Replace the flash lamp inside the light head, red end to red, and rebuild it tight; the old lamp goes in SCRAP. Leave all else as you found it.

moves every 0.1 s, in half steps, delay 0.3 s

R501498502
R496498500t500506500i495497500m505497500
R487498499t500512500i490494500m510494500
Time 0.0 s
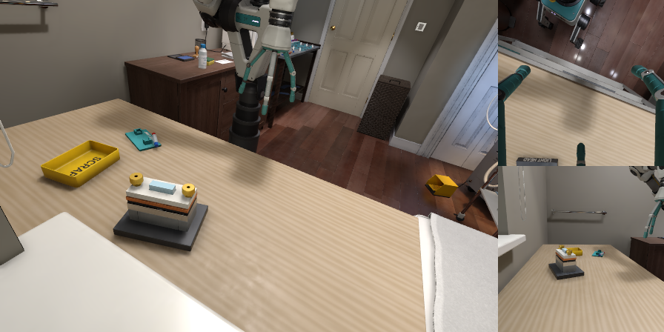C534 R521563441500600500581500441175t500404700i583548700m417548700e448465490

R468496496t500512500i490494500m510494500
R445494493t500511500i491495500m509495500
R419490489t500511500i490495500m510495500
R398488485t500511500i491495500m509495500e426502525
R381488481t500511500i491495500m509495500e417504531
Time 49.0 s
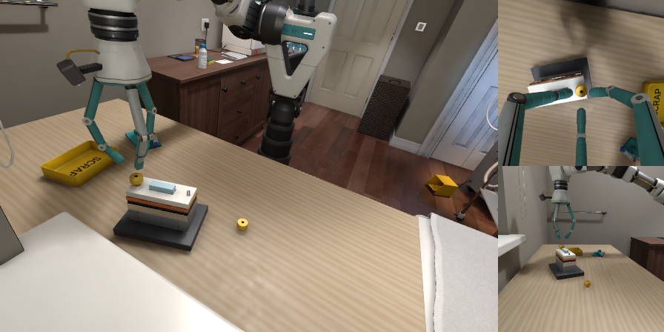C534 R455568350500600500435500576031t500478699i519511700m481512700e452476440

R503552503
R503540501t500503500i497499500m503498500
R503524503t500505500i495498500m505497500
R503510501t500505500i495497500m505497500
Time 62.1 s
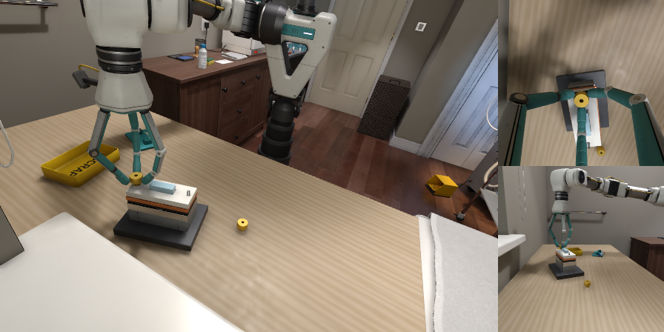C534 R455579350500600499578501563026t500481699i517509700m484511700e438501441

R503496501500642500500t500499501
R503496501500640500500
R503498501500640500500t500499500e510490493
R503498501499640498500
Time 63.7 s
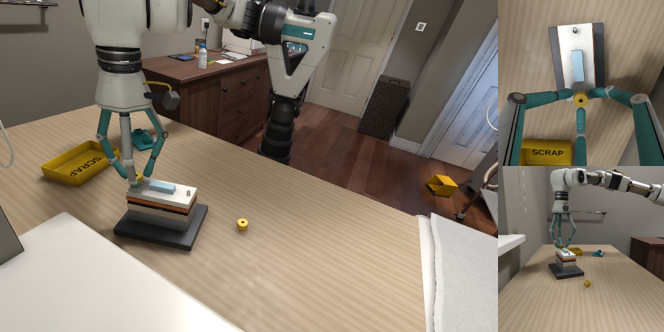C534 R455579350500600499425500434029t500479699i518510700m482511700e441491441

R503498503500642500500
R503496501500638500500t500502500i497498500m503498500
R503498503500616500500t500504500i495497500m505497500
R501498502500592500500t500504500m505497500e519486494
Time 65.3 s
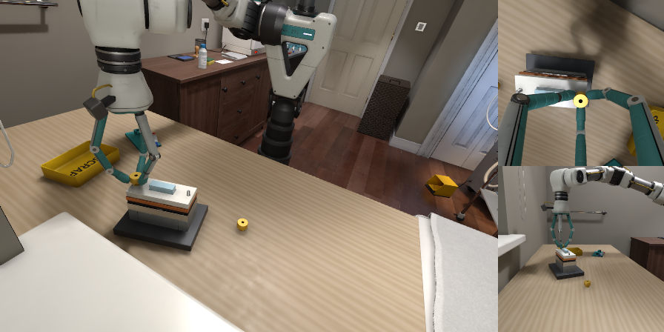C534 R455579350500600500412500547019t500484699i513508699m486508699e446485440

R503496503501354502500i481488492m521488491
R503496501500354500500i480488492e493526494
R503496501500354500500t500514495i479488491m522487490
R503496503500354500500t500515495i479487491
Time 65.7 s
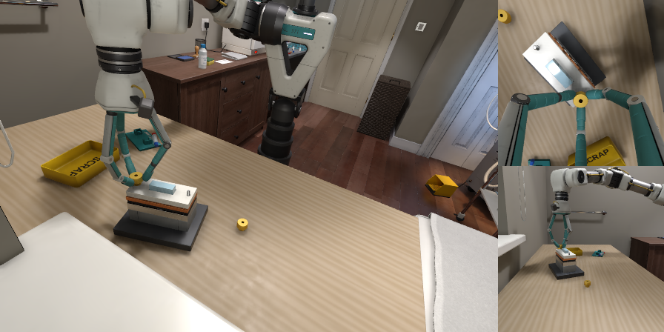C534 R455579350500600499404499470019t500484699i513508699m486508699e443489441

R503496503501354502500m523487490e493526499
R503496501501354502500t500516495i478487491
R503496501501354502500t500516494m524486489e497520499
R501496502500356500500i477486490
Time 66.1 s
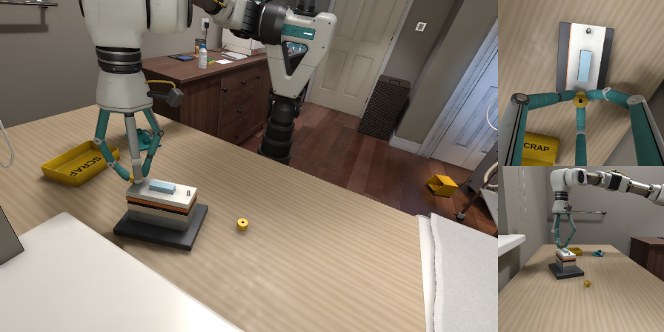C534 R455579350500600499455500411019t500484698i513508699m486508699e441493441

R501496502500354500500t500517494m525486489
R501496502501354502500e498520496
R503496501499354503500
R503496501499354503500e499512498
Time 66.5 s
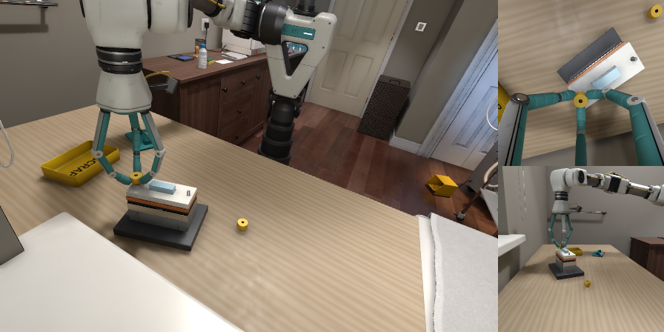C534 R455579350500600500534500406019t500484698i513507699m486508699e439496441

R503496501500354500500
R501496502501354502500
R501496502501356502500e500518496
R503496501498356501500
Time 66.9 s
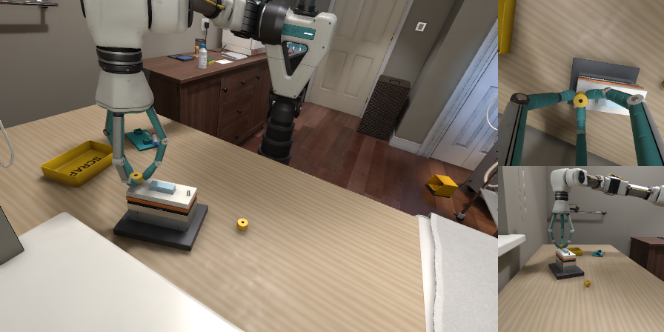C534 R455579350500600499591500459018t500484698i514507699m487508699e438498442

R503496501498354501500e497514499
R503496501498362501500
R503496501501398502500
R503496501501442502500
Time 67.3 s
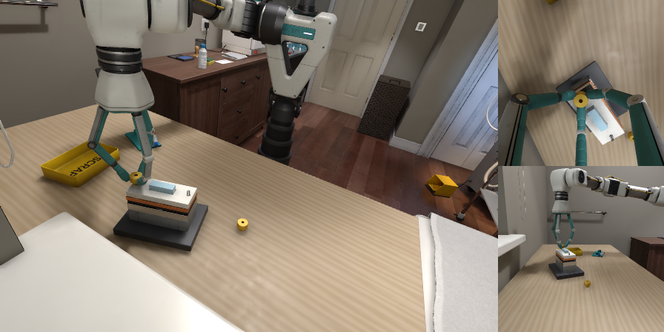C534 R455579350500600500593500537018t500484698i514507699m487508699e438501441

hold
hold
hold
hold
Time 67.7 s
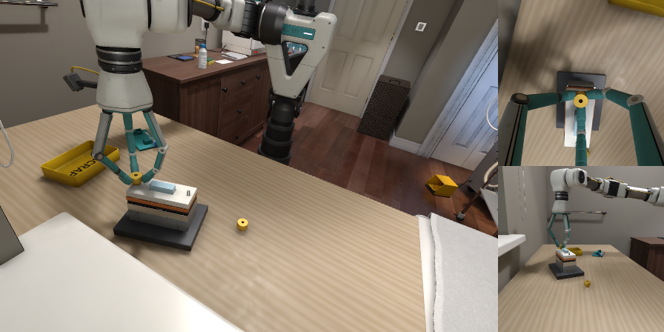C534 R455579350500600500554500584018t500484698i513507699m487508699e437503441

hold
R503496501500504500500t500508497i488493495m512492495
R503496501500510500500t500501500i500500501m500500501
R503496501500522500500t500499500i501500500m499500500
R503496501498540501500t500498500i501501500m499500500e502496499
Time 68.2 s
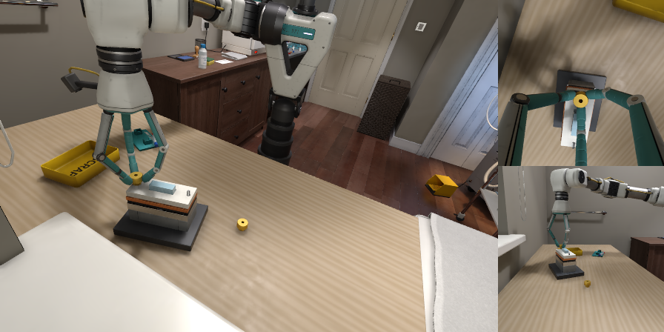C534 R455579350500600500551500586019t500484698i514507699m487508699e437503441

R503496501498572501500t500498500i501501499m498500499
R503496501500602500500t500498500e506490500
R503498501499624498500t500499500
R503498501499634498500t500501500
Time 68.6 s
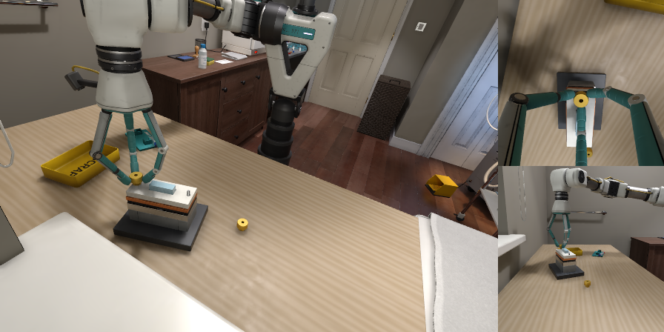C534 R455579350500600500563501577023t500482698i516508700m485510700e437502441

R503498503500640500500e506492498
R503498503500642500500
R503498501500642500500e509486496
R503496501499642498500t500499500i502501500m498501500
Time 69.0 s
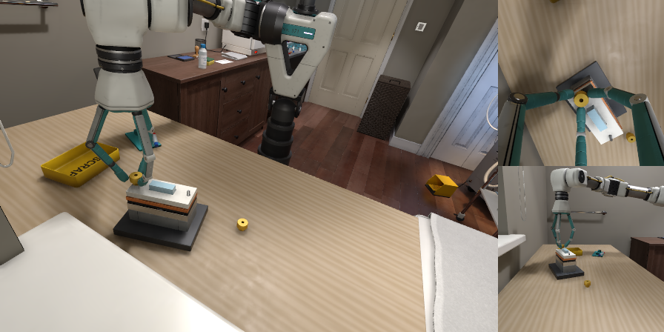C534 R455579350500600499598500522025t500481698i517509699m484510699e438501442

R503496501499640498500e509484496
R503498503499640498500
R503498501500640500500t500499500
R503496501500642500500t500498501e508488499
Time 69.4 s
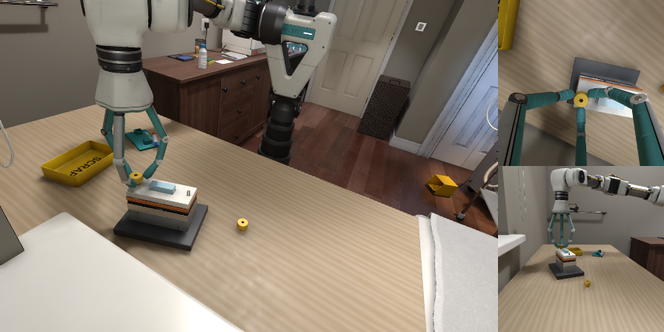C534 R455578350500600499584500446026t500481698i518510699m483510699e438498441

R503496501500642500500i500501500
R503496503499642498500e509484496
R503496501499642498500
R501496502499642498500e510484498
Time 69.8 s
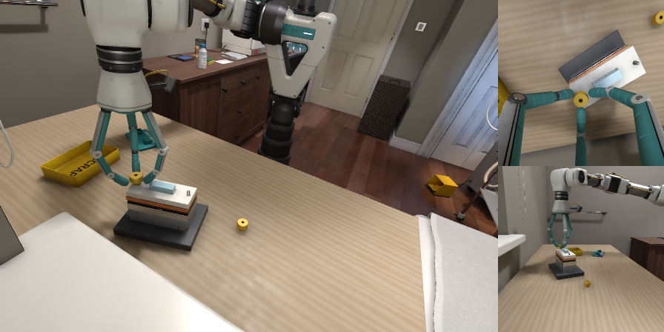C534 R455579350500600499522499402029t500479699i518510699m482511699e439496441

R501498502500642500500
R503498501500642500500e514484496
R503498503500640500500
R503498503499640498500e515482494
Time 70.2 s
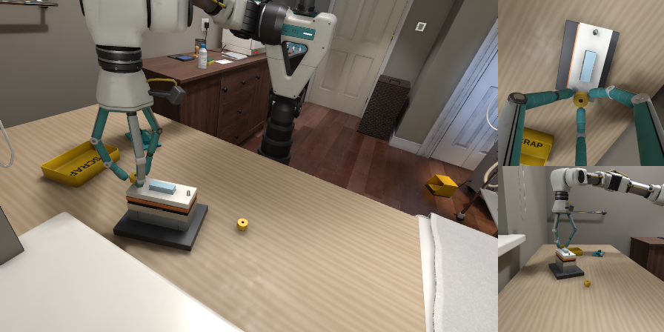C534 R455579350500600499447499415030t500479699i518511699m482511699e441493441

R503498501499640498500
R503496501500642500500
R503496501500642500500
R503498503500638500500t500503500i498499500m502499500e523480492
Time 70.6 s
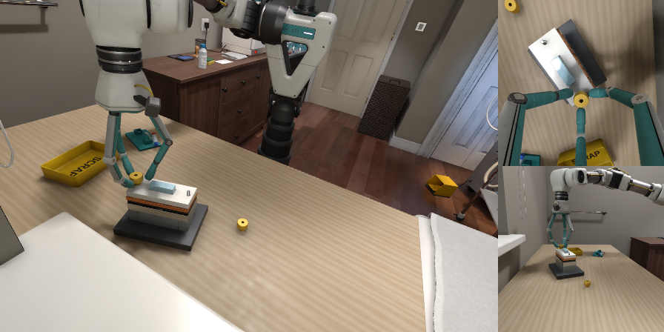C534 R455579350500600499403500477030t500479699i518511699m482511699e442489441

R503496501500618500500t500505500i496498500m504498500
R503496501500592500500t500505500i496498500
R503496501500562500500t500505500i496498500m504498500
R501498502500538500500t500501500i499499500m501499500
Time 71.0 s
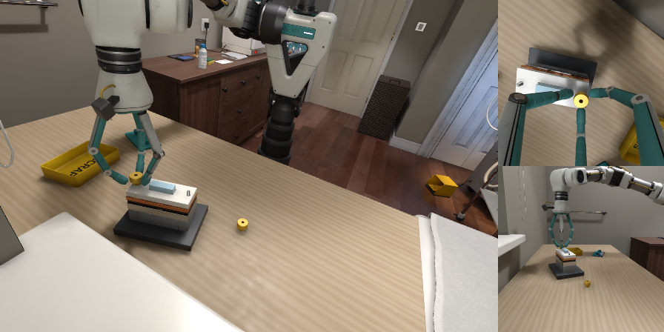C534 R455579350500600500415500552027t500481699i517510699m483510699e445486440

R501498502500516500500t500508497i490495496m509493496
R501498502498496501500t500515494i481490492m518488492
R503498501498470501500t500520492i476487489m523485489
R503496503500444500500i477487491m523486490e495514498
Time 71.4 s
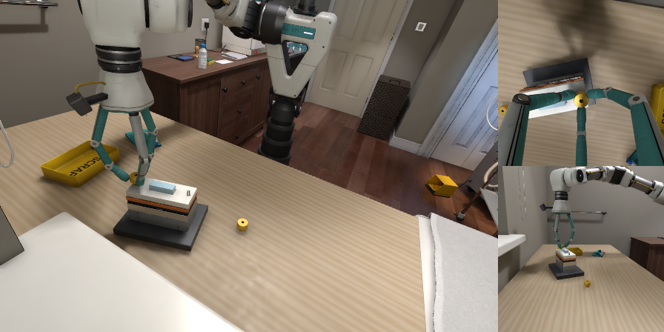C534 R455579350500600500437500578022t500483700i516509700m485510700e447484440

R503496503501412502500i478487491
R503496503501386502500t500517494i479486491m524487490
R502496504501368502500m525488490e484528503
R502496504500360500500
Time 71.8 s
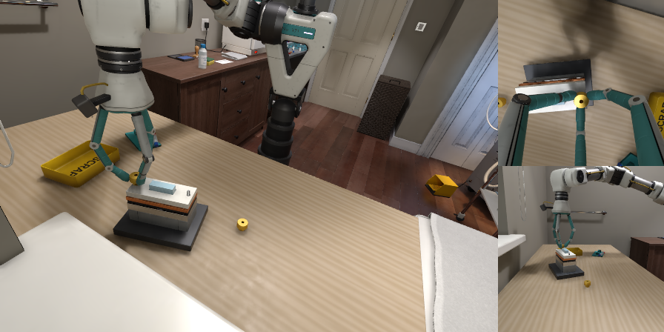C534 R455579350500600499425501566018t500485698i513509698m485507699e446484440

R502496504500356500500e487528499
R501496502500354500500
R501496502500354500500e490528498
R501496502500354500500
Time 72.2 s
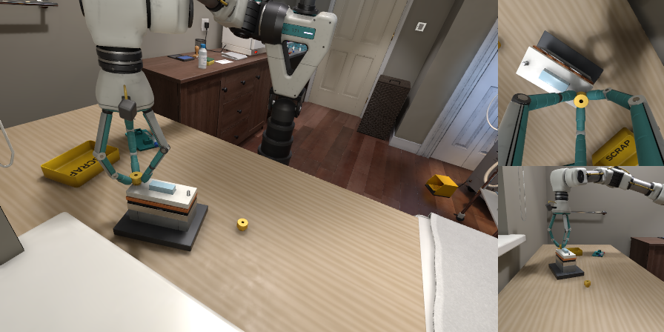C534 R455579350500600500400500500018t500485699i513509699m486508699e444488441

R501496502499354503500e492524497
R503496501499354503500i479485491m524489490
R503496501499356503500e495520498
R503496501500356500500
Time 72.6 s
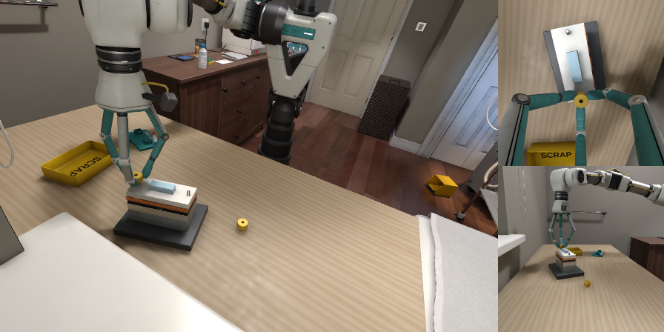C534 R455579350500600500431500428018t500485699i513509699m486508699e441491441

R503496501500354500500
R502496499500354500500e497522497
R503496501501354502500
R503496501501354502500
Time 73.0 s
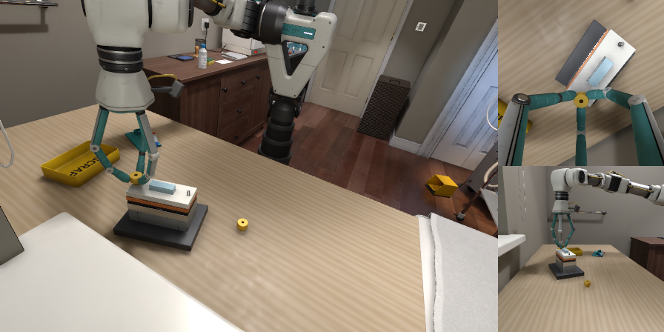C534 R455579350500600499504499400018t500485699i514508699m486508699e440494442

R503496501501354502500e500516496
R503496501500354500500
R504496500500354500500
R504496500498354501500e498516496
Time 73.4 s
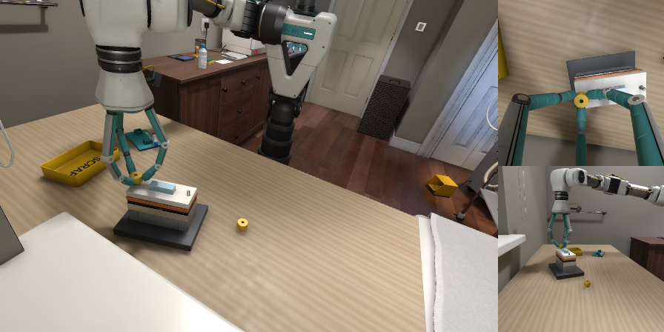C534 R455579350500600500575500434018t500485699i514508699m486508699e439498441

R504496500499354503500
R503496503499354503500
R503496503501354502500e502512495
R503496501500362500500
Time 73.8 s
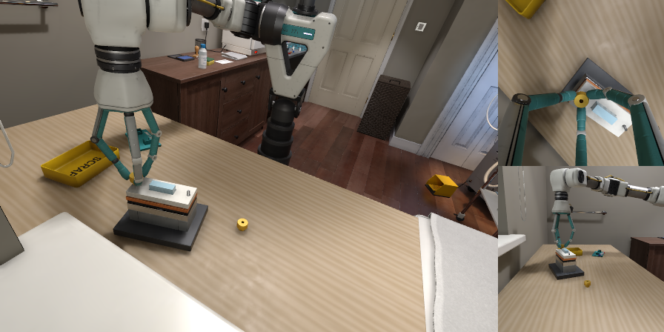C534 R455579350500600500600500508018t500485699i514508699m486508699e438500441

R503496501500400500500
R503496503500442500500
hold
hold
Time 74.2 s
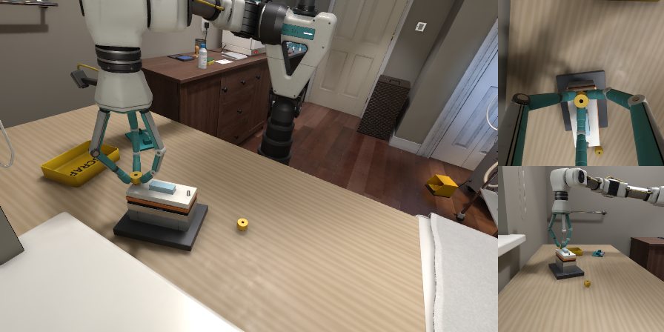C534 R455579350500600500565500576018t500485699i514508699m486508699e438502441

hold
Ri478487490m523487490
hold
R503496503498502501500t500509497i489493496m512493496
